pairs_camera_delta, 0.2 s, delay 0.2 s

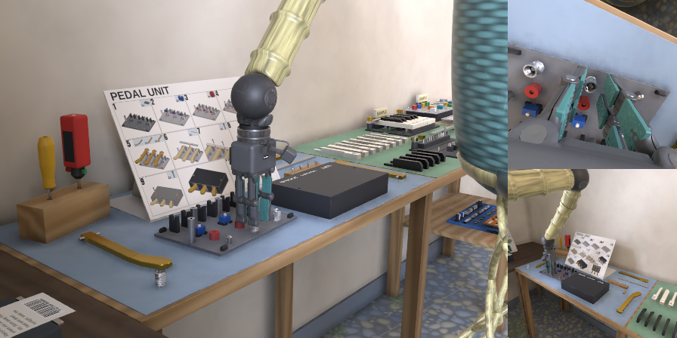R -1 87 1182, 0 97 26, -59 20 -78, 26. Camera 432, 0 -97 -26

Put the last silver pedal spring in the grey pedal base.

position x=-45 y=-1 z=-71 rotation rx=+0.0 ry=-0.1 rz=+0.1 grip=+5
